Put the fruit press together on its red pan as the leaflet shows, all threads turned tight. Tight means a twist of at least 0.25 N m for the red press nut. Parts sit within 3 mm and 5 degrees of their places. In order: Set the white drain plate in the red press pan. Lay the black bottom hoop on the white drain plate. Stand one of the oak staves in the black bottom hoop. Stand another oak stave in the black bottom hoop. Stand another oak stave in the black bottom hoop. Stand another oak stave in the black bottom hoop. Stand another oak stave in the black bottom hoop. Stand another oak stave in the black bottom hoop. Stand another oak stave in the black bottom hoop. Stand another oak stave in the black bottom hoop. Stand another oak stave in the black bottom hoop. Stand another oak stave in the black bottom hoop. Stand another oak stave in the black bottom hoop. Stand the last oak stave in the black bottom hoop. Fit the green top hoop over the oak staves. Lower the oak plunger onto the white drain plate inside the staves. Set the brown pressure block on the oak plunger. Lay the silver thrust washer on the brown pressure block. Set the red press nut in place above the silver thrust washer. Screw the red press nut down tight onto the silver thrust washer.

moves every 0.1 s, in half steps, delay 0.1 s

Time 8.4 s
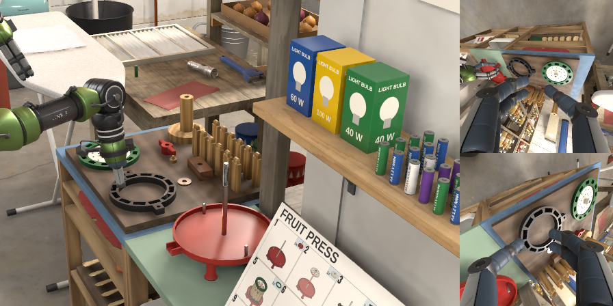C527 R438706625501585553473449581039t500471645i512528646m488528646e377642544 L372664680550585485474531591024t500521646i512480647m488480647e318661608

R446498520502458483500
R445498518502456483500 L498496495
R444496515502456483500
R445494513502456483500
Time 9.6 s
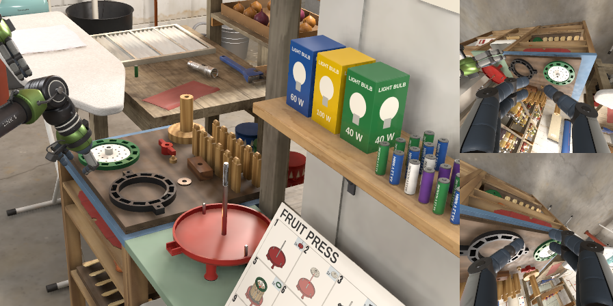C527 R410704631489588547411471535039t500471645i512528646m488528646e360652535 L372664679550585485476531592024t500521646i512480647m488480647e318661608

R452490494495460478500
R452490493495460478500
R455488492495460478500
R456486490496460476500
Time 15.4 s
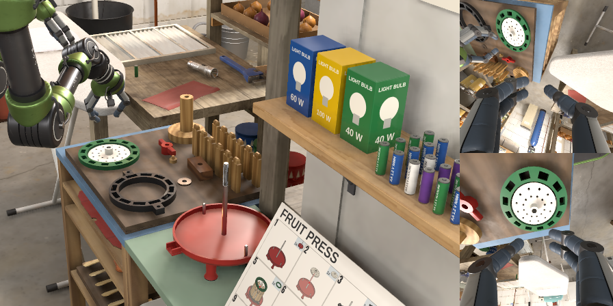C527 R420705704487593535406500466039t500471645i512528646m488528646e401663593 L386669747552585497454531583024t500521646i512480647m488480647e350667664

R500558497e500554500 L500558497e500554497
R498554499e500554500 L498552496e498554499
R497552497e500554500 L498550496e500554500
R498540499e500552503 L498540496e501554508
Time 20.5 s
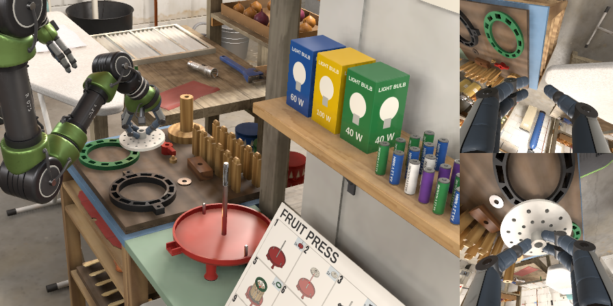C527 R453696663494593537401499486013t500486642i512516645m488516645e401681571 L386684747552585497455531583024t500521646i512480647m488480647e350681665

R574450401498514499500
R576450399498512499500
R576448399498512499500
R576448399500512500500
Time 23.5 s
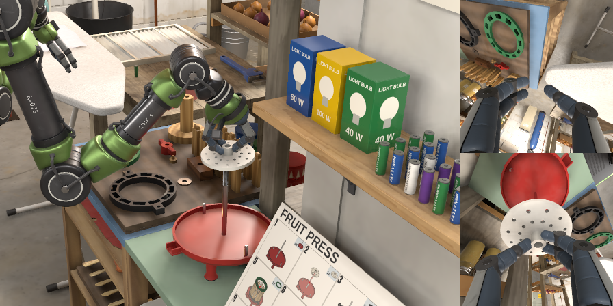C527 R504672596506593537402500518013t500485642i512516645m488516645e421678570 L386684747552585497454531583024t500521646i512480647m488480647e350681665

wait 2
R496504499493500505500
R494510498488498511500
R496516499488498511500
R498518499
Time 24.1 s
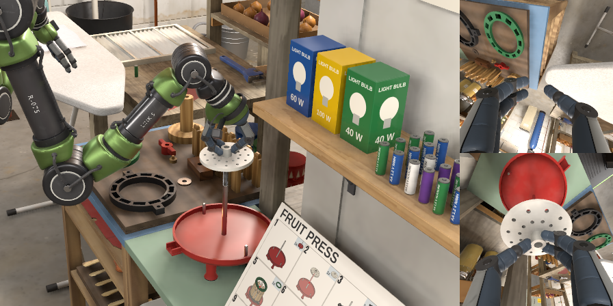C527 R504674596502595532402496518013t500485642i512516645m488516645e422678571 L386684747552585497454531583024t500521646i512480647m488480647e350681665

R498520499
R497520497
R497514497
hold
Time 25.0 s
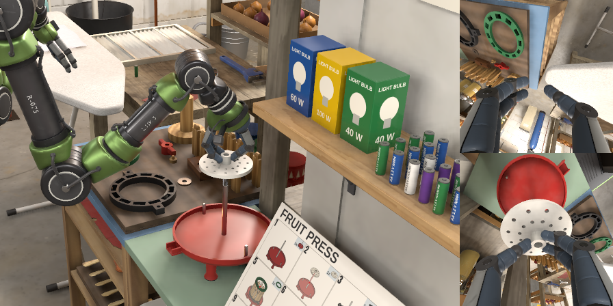C527 R504679595501595531402495518013t500485642i512516645m488516645e419679570 L386684747552585497454531583024t500521646i512480647m488480647e350681665

R496570499
R498580499
R498584499
R498588499
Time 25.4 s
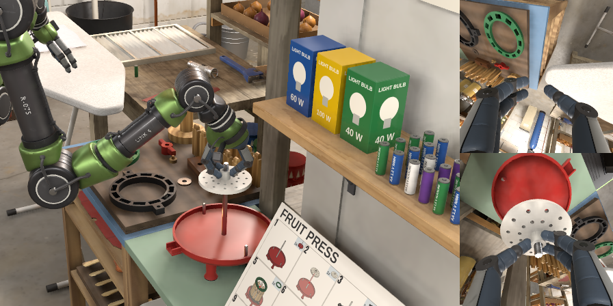C527 R504691595501595531402495518013t500485642i512516645m488516645e411680569 L386684747552585497454531583024t500521646i512480647m488480647e350681665

R498590499
R498588499
R498586499
R498578499
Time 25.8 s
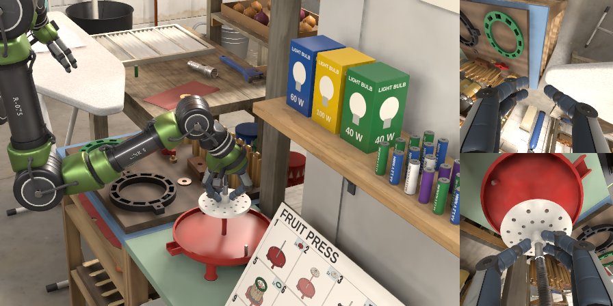C527 R504706596501595531402495518013t500485642i512516645m488516645e405681568 L386684747552585497454531583024t500521646i512480647m488480647e350681665

R496570499
R496558499t500520491i500480491m500480491
R498546499
R498534499
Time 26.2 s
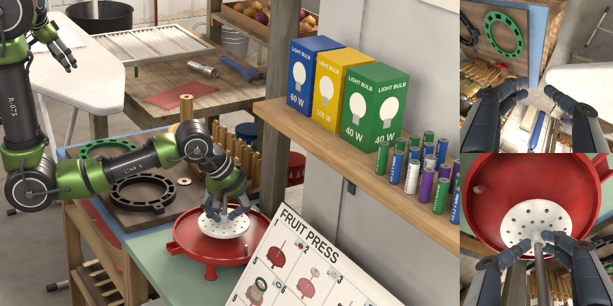C527 R504718596501595531402495518013t500485642i512515645m488515645e402681567 L386684747552585497454531583024t500521646i512480647m488480647e350681665

R498524499
R498514499
R498508499
Ri500481492m500481492
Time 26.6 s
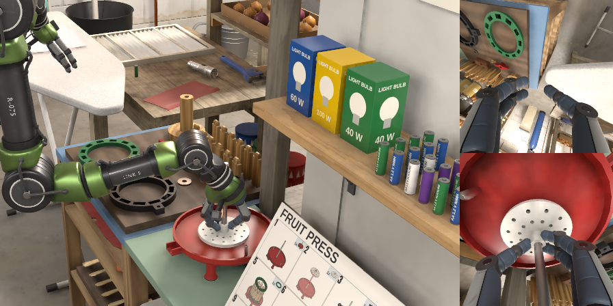C527 R504723595501595531402495518013t500485642i512515645m488515645e402681567 L386684747552585497454531583024t500521646i512480647m488480647e350681665

R498500499
hold
Rt500519492m500482492
hold
Rt500514494i500486494m500486494
Rt500505498i500495498m500495498
R498498499t500499500i500501500m500501500
R498496499t500498500i500502500m500502500
Rt500497500i500503500m500503500
R500496497t500497500i500504500m500504500
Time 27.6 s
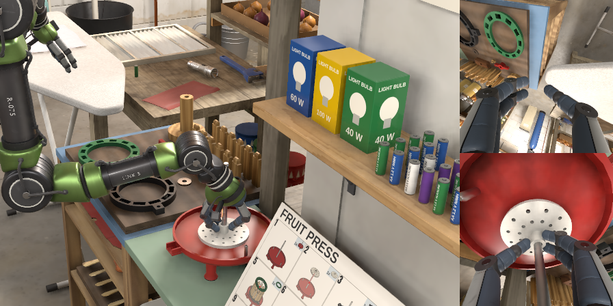C527 R504723595501595531402495518018t500483643i512518645m488518645e401681567 L386684747552585497454531583024t500521646i512480647m488480647e350681665

R498490496t500489502i500510501m500511501
R499468489i500510501
R498438480t500491502
R498404477498500499500
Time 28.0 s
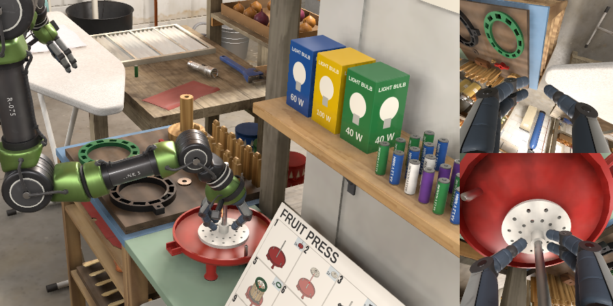C527 R504720595501595531402495518037t500473644i512527646m488527646e402681567 L386684747552585497454531583024t500521646i512480647m488480647e350681665

R497380482496498499500t500497501m500502501
R498364490494498498500i500501501
R498360496493498499500
R498358499493498499500
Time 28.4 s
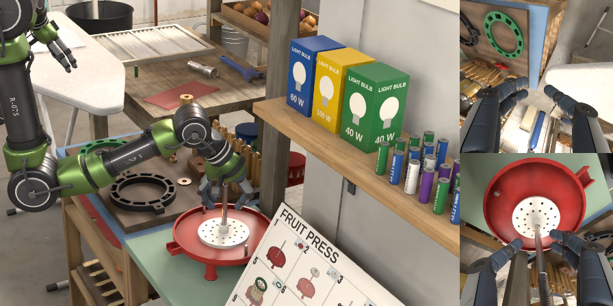C527 R504700592502596529402497517043t500469645i512529646m488530647e408680568 L386684747552585497454531583024t500521646i512480647m488480647e350681665

R496362502491498498500
R482372516490498497500
R462394536488498498500
R438444560488498498500
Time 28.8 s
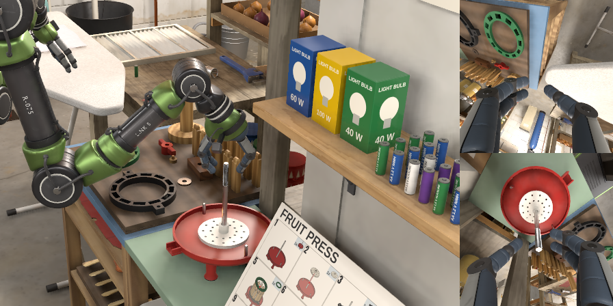C527 R502677593504597524401500517044t500469646i512530647m488530647e419678571 L386684747552585497454531583024t500521646i512480647m488480647e350681665

R421498577488496498500
R409542585491498498500
R407560587491498498500
R409564585493498499500
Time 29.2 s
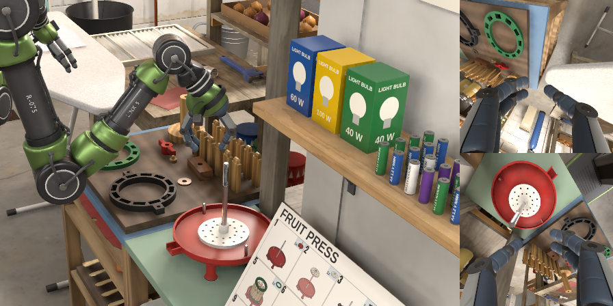C527 R489676606505598517401502515044t500469646i512530647m488530647e409680572 L386684747552585497454531583024t500521646i512480647m488480647e350681665

R412566585493498499500
R413566584494498498500
R412568585494498498500
R410566584494498498500
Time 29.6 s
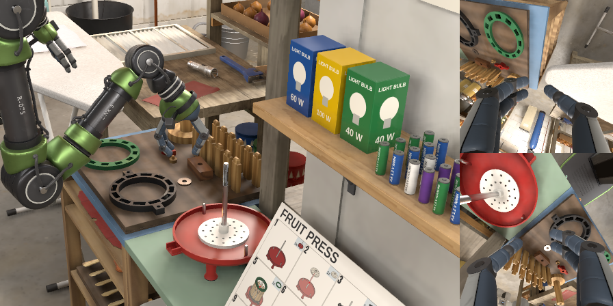C527 R474688621506599512401504514044t500469646i512530647m488530647e400681568 L386684747552585497454531583024t500521646i512480647m488480647e350681665

R408566583494498498500
R408566583496498499500
R408566580496498499500
R405566577493498499500
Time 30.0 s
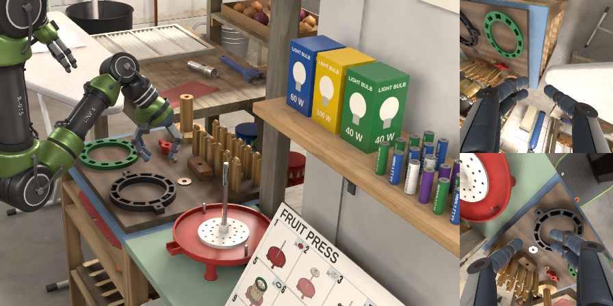C527 R459699635507599509401506513044t500469646i512530647m488530647e398681565 L386684747552585497454531583024t500521646i512480647m488480647e350681665

R402568575493498499500
R398568567491498498500
R398568558491498498500
R409570541491496498500
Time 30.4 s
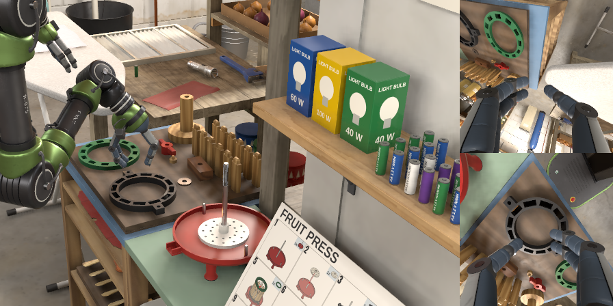C527 R443711648509600503401508512044t500469646i512530647m488530647e399681568 L386684747552585497454531583024t500521646i512480647m488480647e350681665

R427570528493498499500
R456558513
R478544505
R494526501
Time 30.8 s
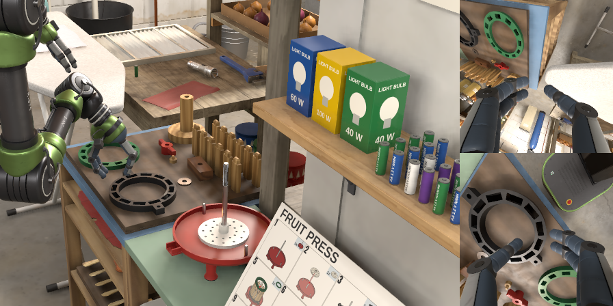C527 R431722653510599499401510510044t500469646i512530647m488530647e399681570 L386684747552585497454531583024t500521646i512480647m488480647e350681665

R500516497
hold
hold
hold
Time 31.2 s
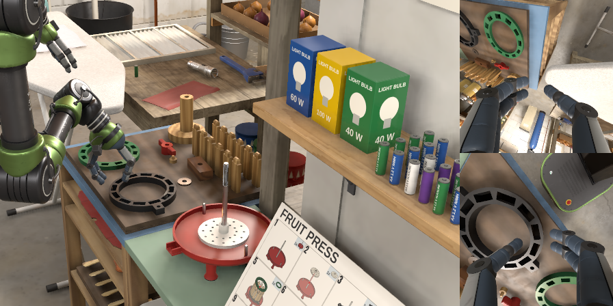C527 R431725653509600499401509510044t500469646i512530647m488530647e399681570 L386684747552585497454531583024t500521646i512480647m488480647e350681665

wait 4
R500498497
hold
hold
R500518497t500501500m500499500
R503536497
R503542497
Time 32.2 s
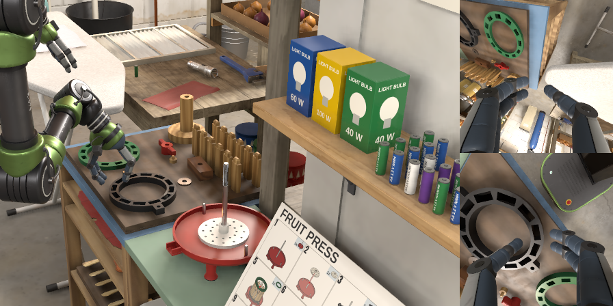C527 R431727653509600499401509510043t500469646i512530647m488530647e399681570 L386684747552585497454531583024t500521646i512480647m488480647e350681665

R501532498
R498518499
R498510499
hold
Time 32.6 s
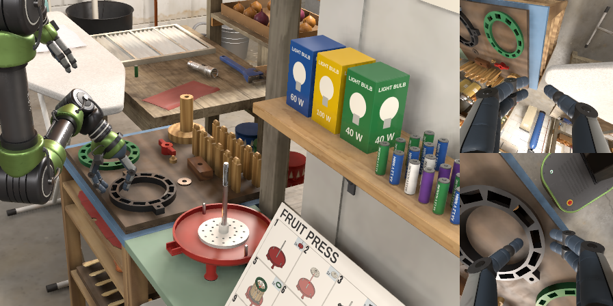C527 R431732653509600499401509510042t500470646i512530647m488529647e399681569 L386684747552585497454531583024t500521646i512480647m488480647e350681665

R500504497
hold
hold
R500504497498500499500t500505500i500495500m500495500
hold
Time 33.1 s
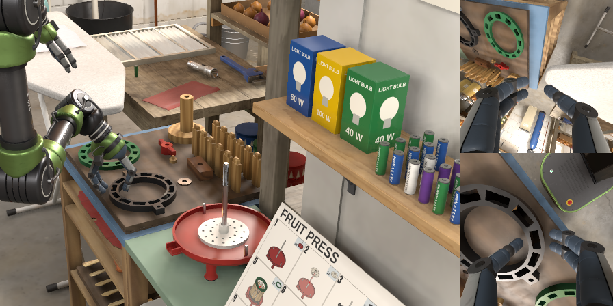C527 R431732653509600499401509510041t500471646i512529647m488528647e399681569 L385684747552585497454531583024t500521646i512480647m488480647e350681665

Rt500505500i500495500m500495500
Rt500505500i500495500m500499500
Rt500505500i500495500m500499500
Rt500505500i500495500m500501500
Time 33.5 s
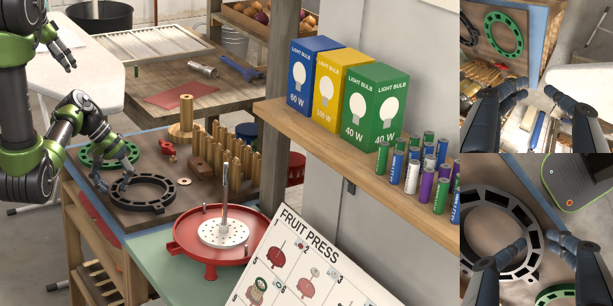C527 R431732653509600499401509510030t500478646i512522647m488527646e399681570 L385684747552585497454531583024t500521646i512480647m488480647e350681665

Rt500505500i500495500m500500501
Rt500505500i500495500m500500501
R500502497t500499500i500495500m500500501
Rt500501500i500499500
Rt500513495i500491497m500490498
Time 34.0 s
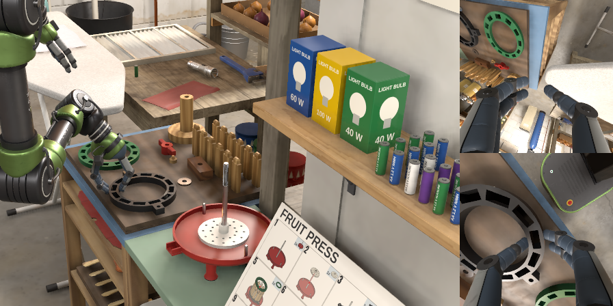C527 R431732653509600499401509510026t500480646i512518647m488527647e399681570 L386684747552585497454531583024t500521646i512480647m488480647e350681665

Rt500525488i500483492m500482494
Rt500532482i500475489m500474491
Rt500529484i500474488m500481493
R500488497i500473488
R500466497
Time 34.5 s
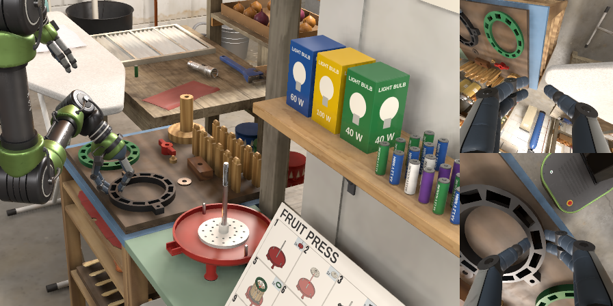C527 R431732653509600499401509510018t500484644i512518646m488520645e399681570 L386684747552585497454531583024t500521646i512480647m488480647e350681665

R498436499
R498406499
R498382499
R498368499
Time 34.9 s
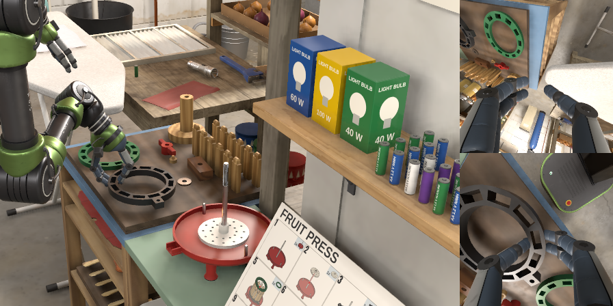C527 R431722653509600499401509510018t500484644i512518646m488520645e399681571 L386684747552585497454531583024t500521646i512480647m488480647e350681665

R498362499503498497500
R498360499504494495500
R499360494508490491500
R503360490510488485500
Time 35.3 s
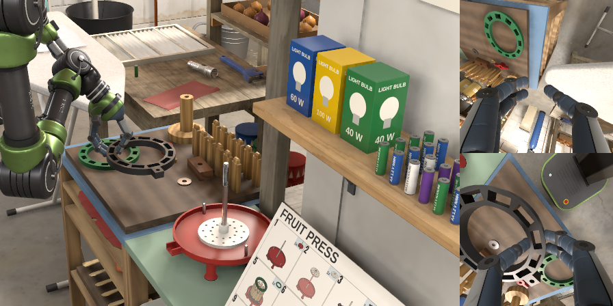C527 R431699653510600501401510508018t500484644i512518646m488520645e400680577 L386684747552585497454531583024t500521646i512480647m488480647e350681665

R516372474511488480500
R538388454507492482500
R560416433502498488500
R580444416496504499500
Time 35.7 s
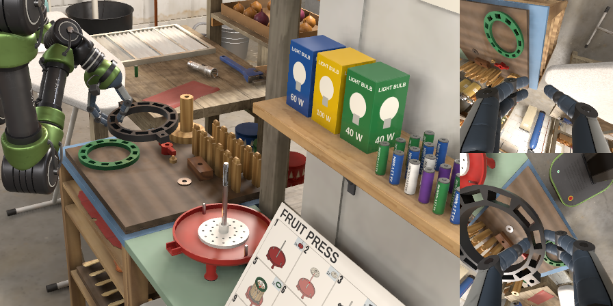C527 R435678649518598507402518503018t500484644i512518646m488520645e400680578 L385684747552585497455531583024t500521646i512480647m488480647e350681665

R590470406493508505500
R594482402492510509500
R596488400491510511500
R596488400491510511500
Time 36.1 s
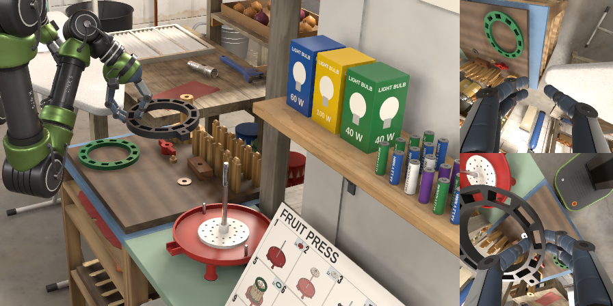C527 R451672633514599503401514507018t500484644i512518646m488520645e403680576 L386684747552585497454531583024t500521646i512480647m488480647e350681665

R594488402494508508500
R594486402
R593488400
R594492399
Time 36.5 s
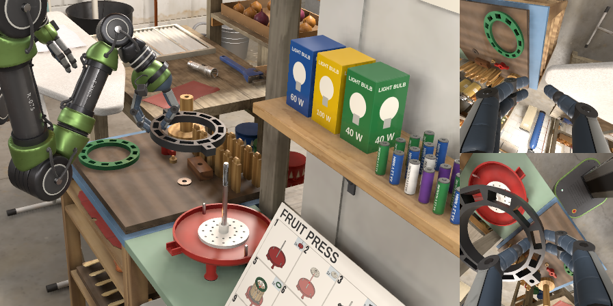C527 R467671616508600500401508510018t500484644i512518646m488520645e407680575 L386684747552585497454531583024t500521646i512480647m488480647e350681665

R588514406
R577546419
R555582439
R532610464
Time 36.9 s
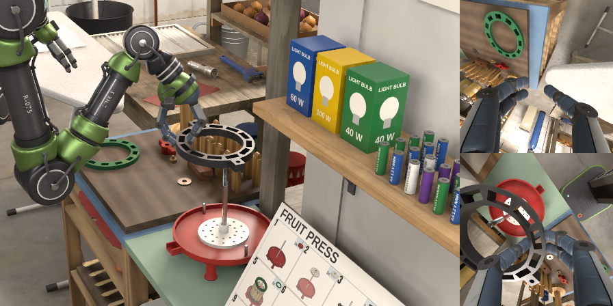C527 R482675601508600499401508510018t500484644i512518646m488520645e405681571 L386684747552585497454531583024t500521646i512480647m488480647e350681665

R511628483
R501636496
R497632500
R497620500
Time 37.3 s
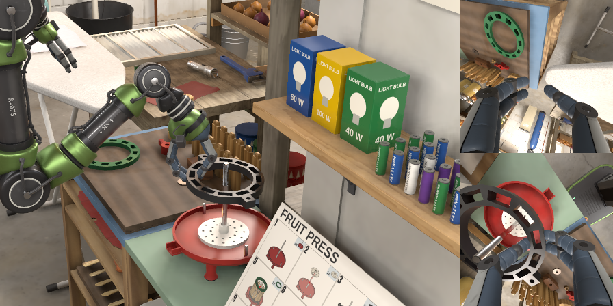C527 R485696598508600499401508510018t500484644i512518646m488520645e393681564 L386684747552585497454531583024t500521646i512480647m488480647e350681665

R497596500
R496566502
R496538502
R497518500
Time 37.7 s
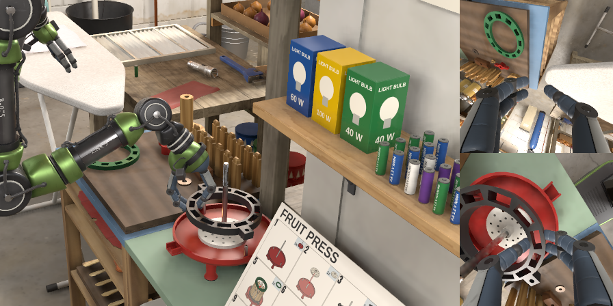C527 R485712598508600499401508510018t500484644i512518646m488520645e388680561 L386684747552585497454531583024t500521646i512480647m488480647e350681665

R498508499
hold
hold
hold
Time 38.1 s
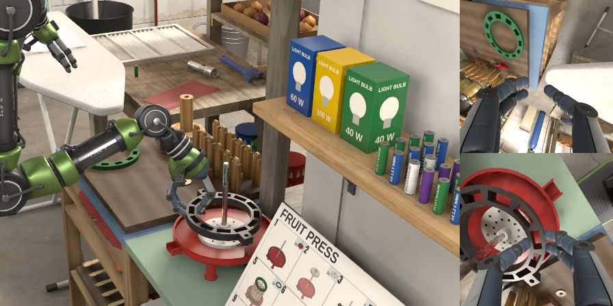C527 R485714598509600499401509510018t500484644i512518646m488520645e388680561 L386684747552585497454531583024t500521646i512480647m488480647e350681665

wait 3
R498500499498500493500
R498506499496500489500
R498510499t500528485i500473487
R498512499
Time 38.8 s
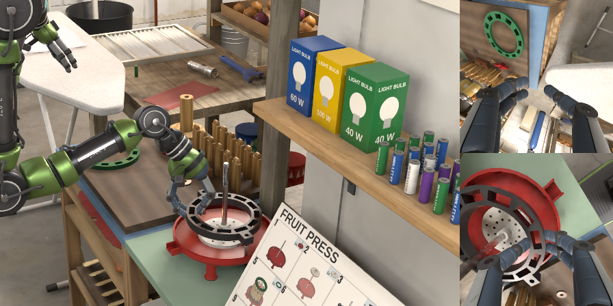C527 R485715598511599498401512510018t500484644i512518646m488520645e387680560 L386684747552585497454531583024t500521646i512480647m488480647e350681665

R498514499
R498520499
R498528499
R498532499
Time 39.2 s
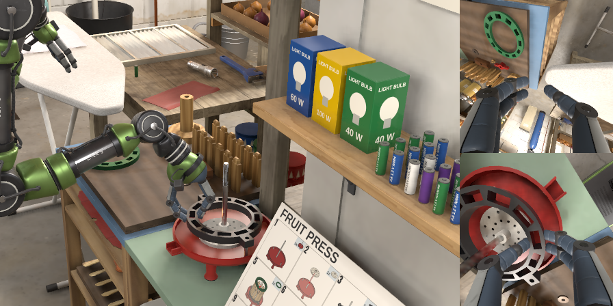C527 R485718598512599498401513510018t500484644i512517646m488520645e386680560 L386684747552585497454531583024t500521646i512480647m488480647e350681665

R498530499
R498524499
R498514499
R498508499
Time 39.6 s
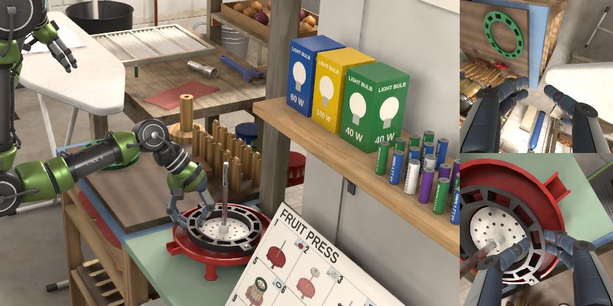C527 R485724598512599498401513510018t500484645i512517646m488520645e386680559 L386684747552585497454531583024t500521646i512480647m488480647e350681665

hold
hold
R498500499500500500500t500522490i500479492m500486496
R498498499t500508497i500493498m500495499
R498500499t500499500i500501500m500501500
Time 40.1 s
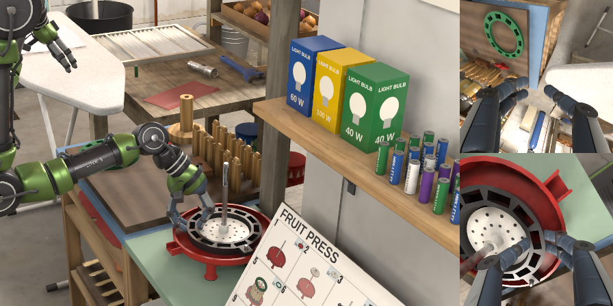C527 R485724598512599498401512510018t500484645i512517646m488520645e386680560 L386684747552585497454531583024t500521646i512480647m488480647e350681665

Rt500498500i500502500m500502500
R498500499t500497500i500503500m500503500
Rt500496500i500503500m500503500
R498498499t500492500i500505500m500505501
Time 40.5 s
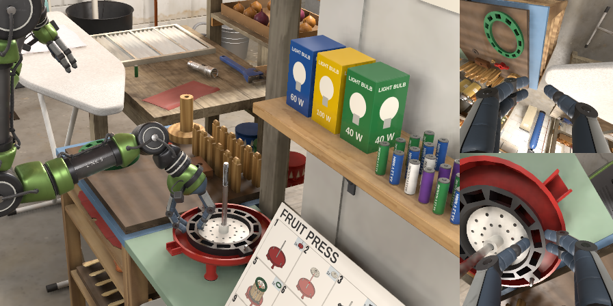C527 R485724598512599498401513510024t500481645i512521646m488523645e386680559 L386684747552585497454531583024t500521646i512480647m488480647e350681665

R498492499i500504500m500503501
R498466499m500500501
R498438506
R492426535502494501500m500499500
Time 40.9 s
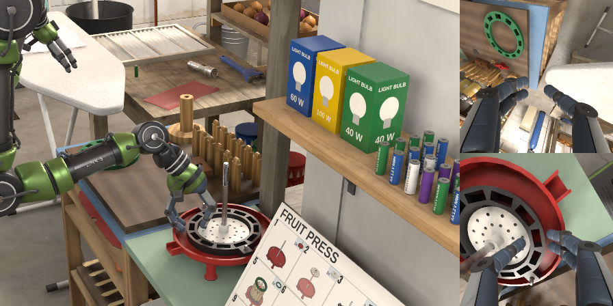C527 R485722598512599498401513510035t500474645i512525646m488526646e386680560 L386684747552585497454531583024t500521646i512480647m488480647e350681665

R484430570503488505500
R477444603503484505500
R477454621505482507500
R482460628505482507500
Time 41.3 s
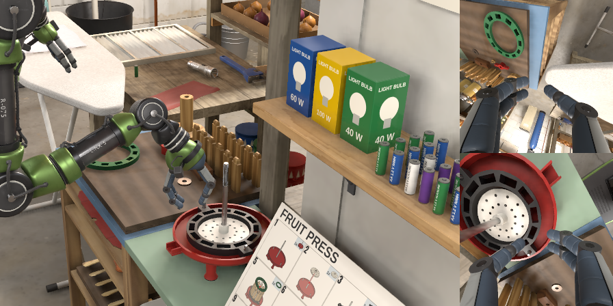C527 R482710610511599500401511504035t500473645i512525646m488525646e394681563 L386684747552585497454531583024t500521646i512480647m488480647e350681665

R491458630505482507500
R501454631505482507500
R510452630506482505500
R519452627506484505500
